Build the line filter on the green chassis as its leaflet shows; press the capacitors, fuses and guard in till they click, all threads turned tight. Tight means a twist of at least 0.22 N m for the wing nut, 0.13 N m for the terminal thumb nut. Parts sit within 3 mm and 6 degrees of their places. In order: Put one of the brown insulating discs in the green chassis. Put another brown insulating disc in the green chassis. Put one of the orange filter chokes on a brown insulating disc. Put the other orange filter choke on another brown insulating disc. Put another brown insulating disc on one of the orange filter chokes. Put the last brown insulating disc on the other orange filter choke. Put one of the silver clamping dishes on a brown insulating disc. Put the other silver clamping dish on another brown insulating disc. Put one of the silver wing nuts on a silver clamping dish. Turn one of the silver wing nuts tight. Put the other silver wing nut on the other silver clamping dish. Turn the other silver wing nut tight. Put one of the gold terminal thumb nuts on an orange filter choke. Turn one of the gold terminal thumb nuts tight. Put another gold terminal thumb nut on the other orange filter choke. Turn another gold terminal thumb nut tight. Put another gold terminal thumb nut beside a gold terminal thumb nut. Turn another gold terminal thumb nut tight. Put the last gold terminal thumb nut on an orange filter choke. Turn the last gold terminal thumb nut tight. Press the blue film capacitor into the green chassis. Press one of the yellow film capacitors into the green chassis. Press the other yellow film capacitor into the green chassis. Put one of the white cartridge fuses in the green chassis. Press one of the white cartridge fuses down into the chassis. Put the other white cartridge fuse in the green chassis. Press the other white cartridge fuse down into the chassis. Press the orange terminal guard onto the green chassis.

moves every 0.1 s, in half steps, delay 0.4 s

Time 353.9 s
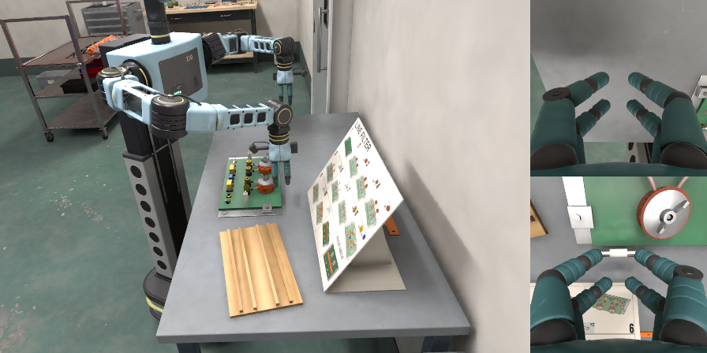C532 R502657499502600499501501600034t519475630i519525631m481515629r481484629e436587462 L519642627500600501498501400020t519518631i519482631m481482631r481518631e468592684

R407566504e448520479
R451570501
R477556500
R491530499
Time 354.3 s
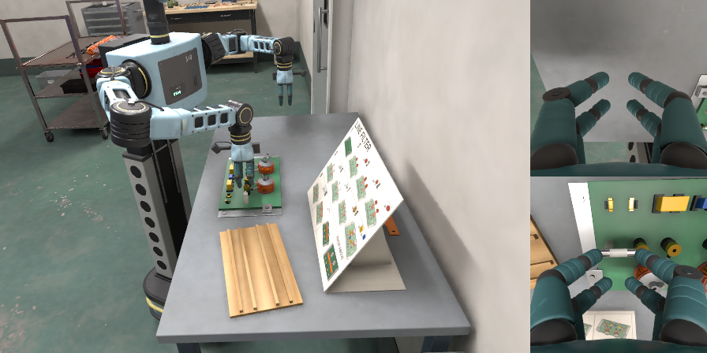C532 R475658499502600499502501600034t519475630i519525631m481515629r481484629e417586451 L518642627500600501498501400020t519518631i519482631m481482631r481518631e468592684

hold
hold
hold
R498500499
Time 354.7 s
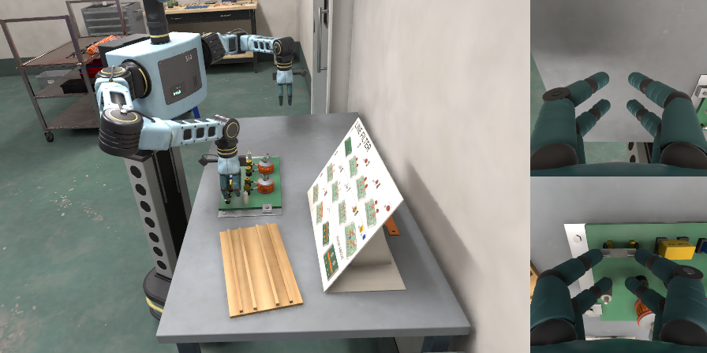C532 R469668499500600500502500600034t519475630i519525631m481515629r481484629e415590450 L519642627500600501498501400020t519518631i519482631m481482631r481518631e468592684

hold
R503502502
R504504505
R504506505
R501506503t500504499i500492498
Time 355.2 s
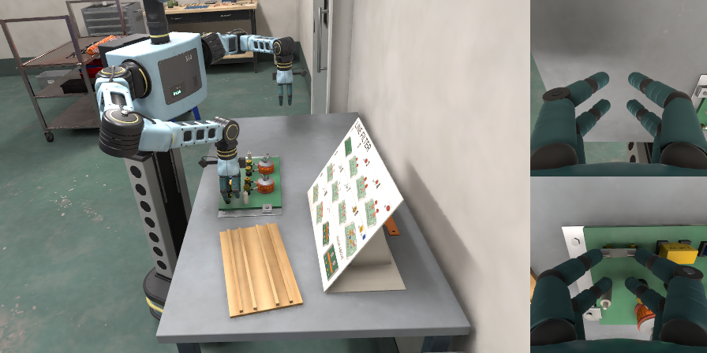C532 R469669499500600499502501600034t519475630i519525631m481515629r481484629e415590450 L518642627500600501498501400020t519518631i519482631m481482631r481518631e468592684

Rt500501500i500497500
R498502499t500499500i500501500m500501500r500499500
Rt500497500i500503500m500503500r500497500
Rt500495500i500505500m500506501r500494501
